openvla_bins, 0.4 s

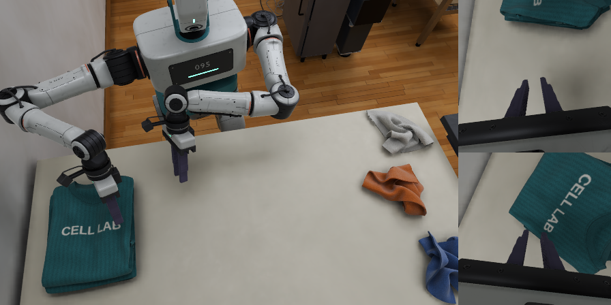R -332 187 947, 5 80 60, -54 -49 69, 28. L -151 70 1004, -4 82 57, -54 -50 68, 28. Base. Camera 1871, -2 -46 -89

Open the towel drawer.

128 128 128 128 128 128 57 165 122 122 144 109 103 56 128 128 128
